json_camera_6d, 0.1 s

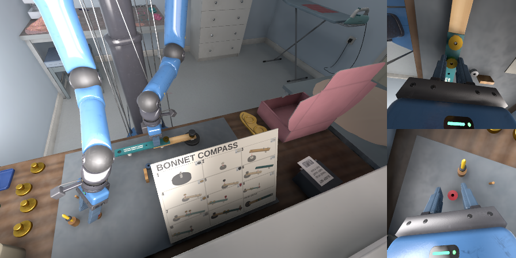R -342 271 565, -36 85 39, -76 -51 40, 45. L -167 51 773, -4 66 75, 31 72 -62, 26. Base. Camera 689, 4 -66 -75
{"right": {"position": [-0.342, 0.271, 0.565], "rotation": [-0.536, 0.153, -0.830, -0.764, -0.506, 0.400], "gripper": 0.045}, "left": {"position": [-0.167, 0.051, 0.773], "rotation": [0.948, -0.208, 0.239, 0.314, 0.723, -0.615], "gripper": 0.026}, "base": [0.000, 0.000, 0.000]}

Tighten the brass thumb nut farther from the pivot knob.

{"right": {"position": [-0.342, 0.272, 0.565], "rotation": [-0.536, 0.153, -0.830, -0.764, -0.506, 0.400], "gripper": 0.045}, "left": {"position": [-0.168, 0.052, 0.774], "rotation": [0.980, 0.174, -0.095, -0.194, 0.732, -0.653], "gripper": 0.021}, "base": [0.000, 0.000, 0.000]}
